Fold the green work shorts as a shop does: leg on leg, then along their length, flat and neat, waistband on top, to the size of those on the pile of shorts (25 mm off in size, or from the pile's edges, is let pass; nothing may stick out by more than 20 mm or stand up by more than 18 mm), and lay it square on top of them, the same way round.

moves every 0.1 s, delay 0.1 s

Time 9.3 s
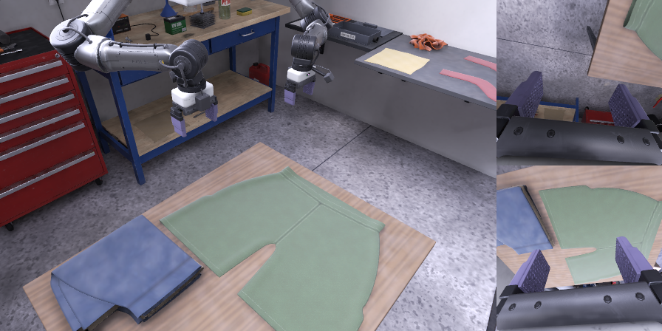C540 R465628443500600500570500571094e389585472 L545651523500600500430500429094e568611601

hold
B500497500
B500489500
B500478500
B500467500
B500457500
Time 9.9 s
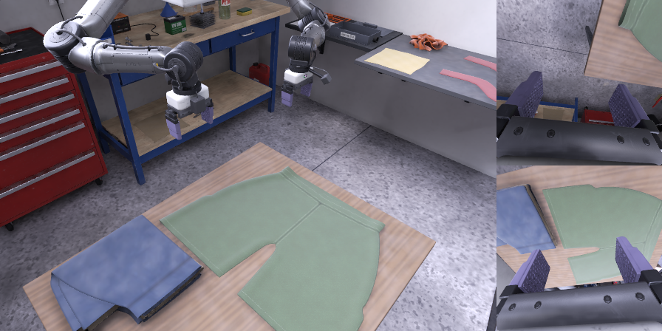C540 R461628438500600500570500571094e386585468 L541651519500600500430500429094e565611598

B500449500
B500442500
B500437500
B500434500
B500432500
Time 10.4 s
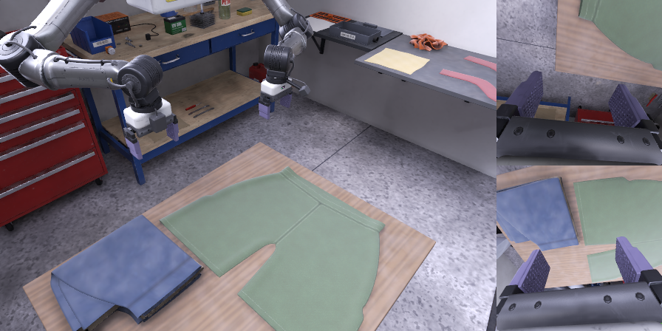C540 R440628417500600500570500571094e366585448 L520651497500600500430500429094e545611578

B500433500
B500435500
B500440500
B500445500
B500453500
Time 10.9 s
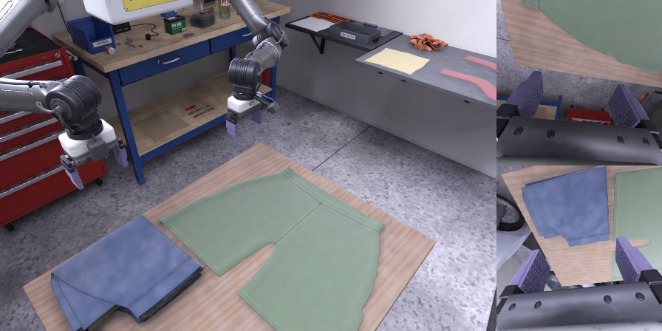C540 R415628392500600500570500571094e341585423 L495651472500600500430500429094e520611553

B500461500
B500471500
B500482500
B500493501
B500499511
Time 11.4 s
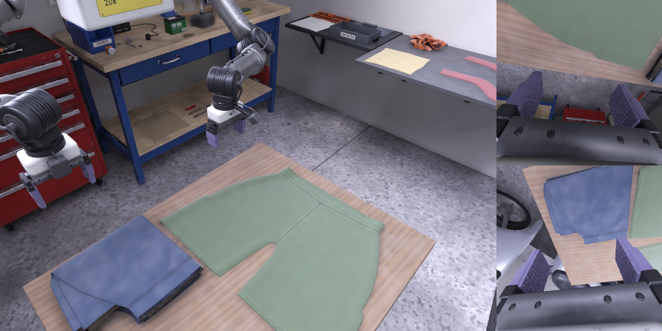C540 R403628380500600500570500571094e327585409 L483651461500600500430500429094e506611539

B500501528
B500501544
B500500552
B500499548
B500499533
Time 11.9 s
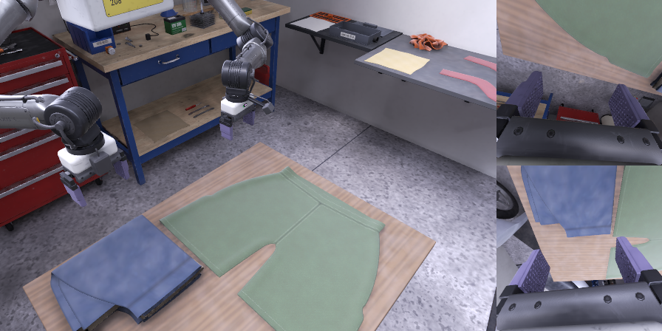C540 R425628383500600500560500580094e342585402 L493651473500600500440500420094e505611552

B500500514
hold
hold
hold
hold
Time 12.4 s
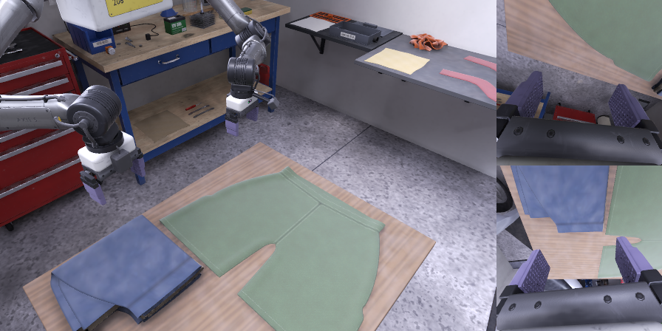C540 R430628384500600500557500582094e350585399 L495651477500600500443500418094e504611558

hold
R501501503500503500500 L503501501500503500500
R501502506500507500500 L505501501500507500500
R502503508500510500500 L507501502500509500500
R502504509500511500500 L508501502500511500500
R502504510500511500500 L509502502500512500500
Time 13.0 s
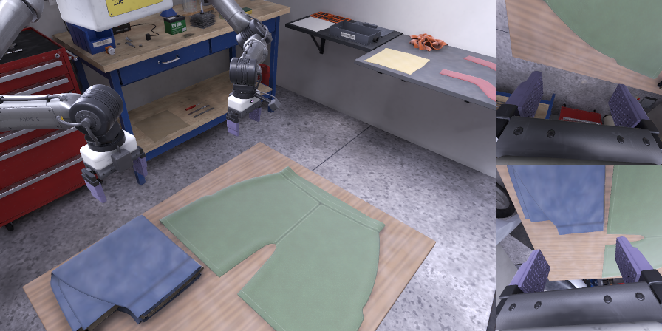C540 R431629386500600500564500577094e350586400 L497651477500600500436500423094e505610559

R502504510500512500500 L509502502500512500500
R502504511500513500500 L510502502500513500500
R502504512500514500500 L511502502500514500500
R503505513500515500500 L512502503500515500500
R503505513500516500500 L512502503500516500500
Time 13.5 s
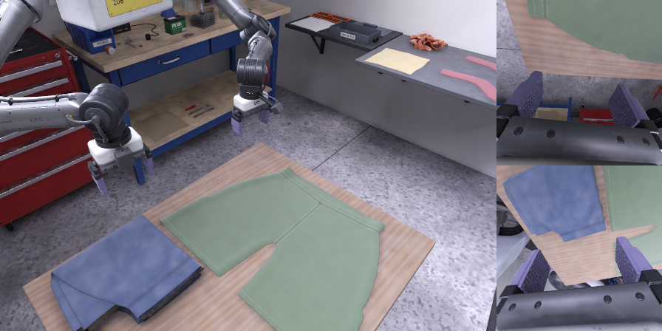C540 R432631392500600500580500559094e351590401 L502653479500600500420500440094e509607560

R503505514500516500500 L512502502500516500500
R503505514500517500500 L513502502500517500500
R503505515500517500500 L513502503500518500500
R503505515500518500500 L514503504500518500500
R503506516500518500500 L513503503500518500500
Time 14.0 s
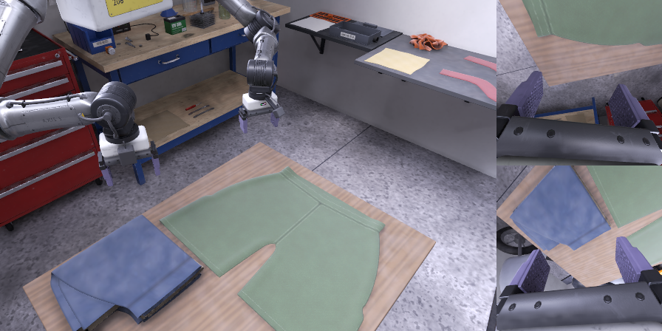C540 R434634399500600500595500532094e352595404 L509654480500600500405500468094e512603562

R503506516500518500500 L514503503500518500500
R504506515500519500500 L514503503500518500500
R503505515500519500500 L514502503500518500500
R503506516500518500500 L514502503500518500500
R503506515500518500500 L514502503500518500500
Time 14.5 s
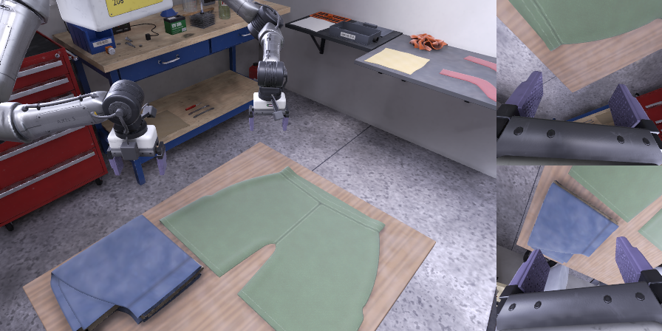C540 R435637408500600500600500497094e354602409 L517655482500600500400500502094e515599563

R503505515500517500500e503506504 L513503503500518500500
R503505515500517500500e502501500 L513502503500517500500
R503505513500517500500e503503502 L512502502499517500500
R503505514501516500500e503508506 L512503503500516500500
R502505514501515500500e503506504 L512503503500515500500
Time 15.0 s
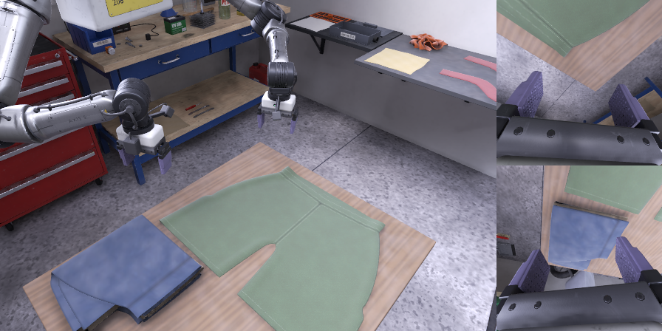C540 R437640416500600500593500462094e357607412 L524657483500600500407500537094e518596564

R502504512500514500500e502501500 L511502502500514500500
R503504511500513500500e503502502 L510501501500514500500
R502504510500513500500 L510501502500513500500
R502504510500512500500 L509502503500512500500
R502503509500511500500 L508502502500511500500
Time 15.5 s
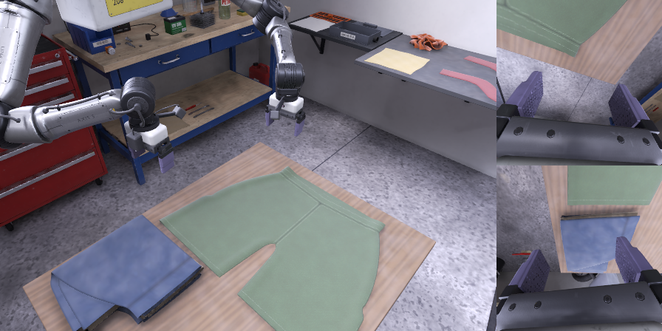C540 R438642422500600500581500442094e358608413 L529658484500600500419500558094e519594563

R502503508500509500500 L507501501500509499500
R501502507500508500500 L506501501500508499500
R500501505 L504501501500505500500
hold
hold
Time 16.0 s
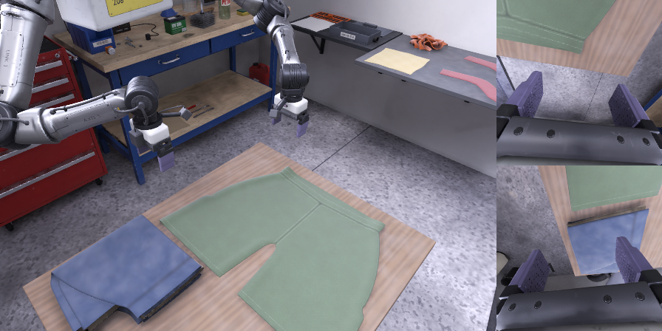C540 R439643426500600500571500430094e359612417 L533659485500600500429500570094e520592563

hold
R500501500
R501505500e500505499 L500505500e502503501
R500513500e500513499 L500513500e502511501
R500521500e500520500 L500521501e501519501
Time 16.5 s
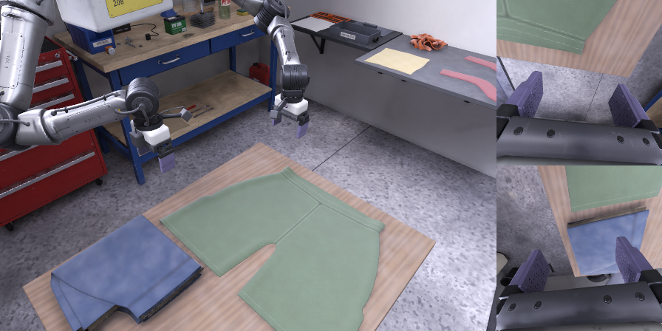C540 R439645426500600500571500430094e359613417 L533660485500600500429500570094e520593563

R499525500e499522501 L499525501e499523500
R500525500e499522501 L500525500e499523500
R500522500e500521501 L500522499e500521500
R500516500e501520499 L500515500e501518501
Re501512498 L500507500e502511502
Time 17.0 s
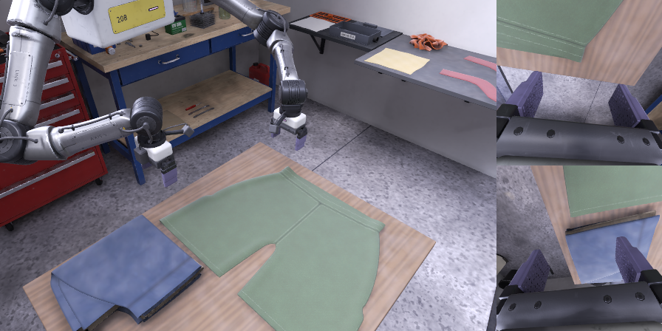C540 R439658426500600500571500430094e359624417 L533673485500600500429500570094e520604563

hold
hold
hold
hold
R500507500 L501504500
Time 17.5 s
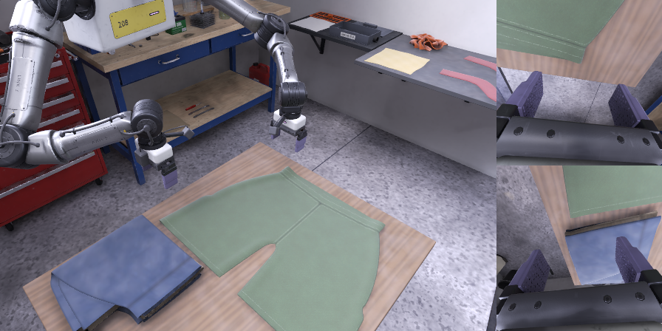C540 R439658426500600500571500430094e359627416 L533673485500600500429500570094e521607563

R501513500500501500497 L502508499500500500497
R501517500 L501512499
R500520500500500500494 L501514498500500500494
R500522499 L502515498
R501524499500500499497 L502516498499500500493
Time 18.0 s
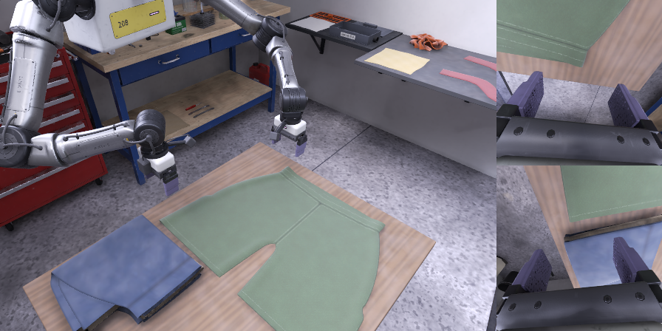C540 R439667426500600500571501430088e358629418 L534679485500600500429500570088e519609562

R501526500 L503517498
R500528501 L503518498500500500497
R501528500 L503519498
R501529499499500500495 L503520498500500500497
R501529499e502504506 L503519498
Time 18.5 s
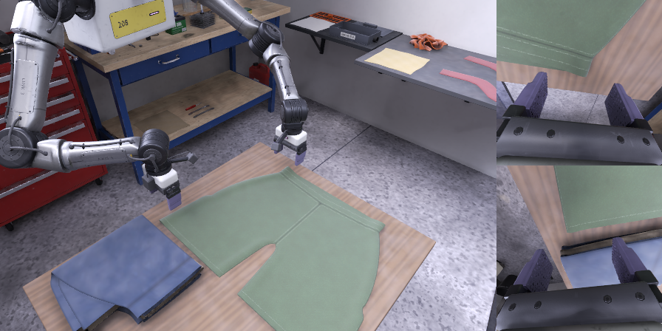C540 R440681426500600500571500430081e358632423 L535688484499600500429500570080e516612558

R501528500500500500497 L503518498
R501526499 L502518498
R500525500 L502517498500500499496
R500523500 L502515498
R501521500500500500497 L503513499
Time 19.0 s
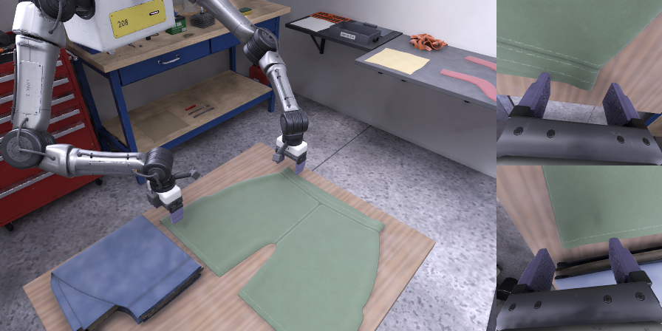C540 R440696425500600500571500430077e359635426 L536698483500600500429500570076e511616552

R501518500 L502512499
R500514500 L502510499
R500508500 L500506499
hold
hold
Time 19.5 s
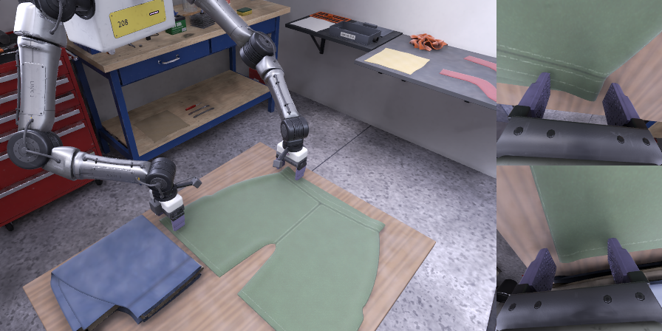C540 R440703425500600500571500430074e361637429 L537703482500600500429500570076e508618548

hold
R499501500
R499503500 L501503500
R500505500 L501507500
R500504500 L500509500
R500503500 L499508499
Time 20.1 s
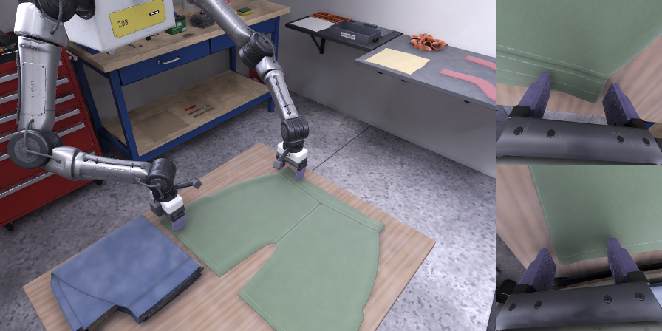C540 R440704425500600500571500430074e361637430 L538705482500600500429500570076e507619546

R500503500 L499507499
R500505500 L500507500500500500497
L500507501
hold
L498505502501500501496
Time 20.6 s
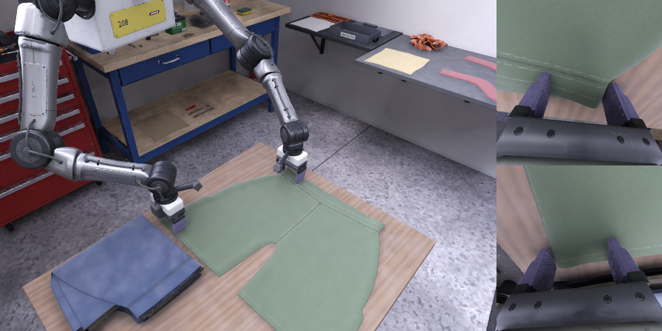C540 R440706425500600500571500430074e362638430 L538707481501600499429502570073e505619545

R499501500 L497504503
R499502501 L497503503502500501503
R499502501
L497504503501500501500
R499501501
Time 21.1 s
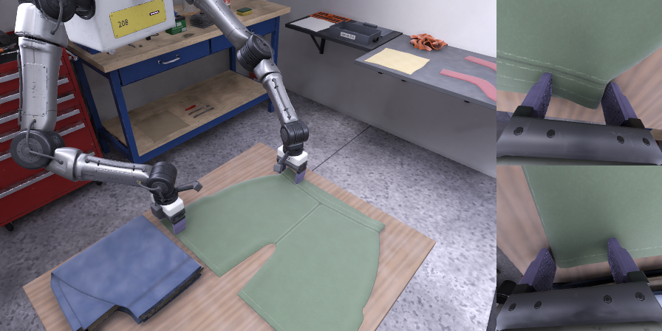C540 R440706425500600500571500430074e362638430 L538707481501600499429501570071e506619545

R499502501
L498504502
R499501500
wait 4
R499502500
hold
R499502501500500500493 L498503502502500501493
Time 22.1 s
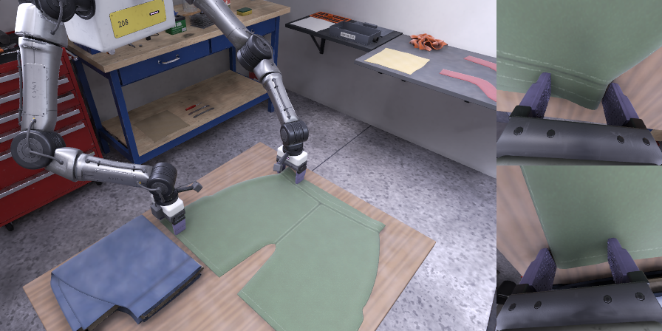C540 R440707425500600500571500430074e362638430 L538707481501600498429502570074e506619545

hold
L498503502501500501500
R499501501500500500504
R499502501 L497504503
hold
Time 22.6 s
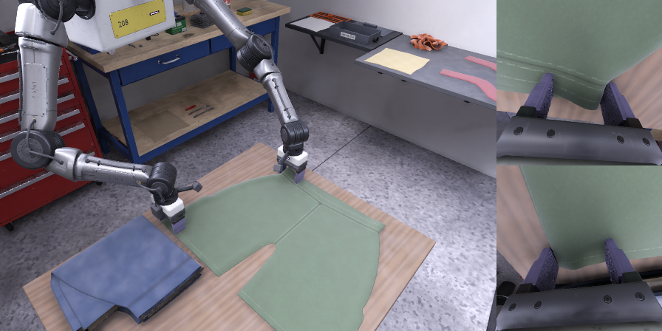C540 R441707425501600499571499430067e362638431 L538707481501600499429501570067e506619545

R499502501501500501495 L498504503501500501495
R499503501
hold
R498503502
R497503502501500500494 L497505503502500501494
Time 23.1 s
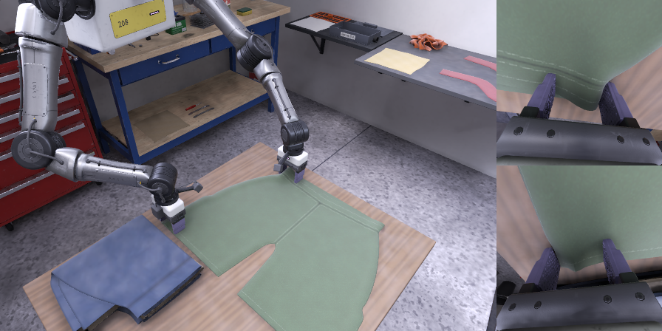C540 R441707425501600499571499430063e362638431 L538707481501600498429502570063e506619545

hold
R497504502
L496504504501500501500
R497504502500500501494 L496505504501500501494
L497505504
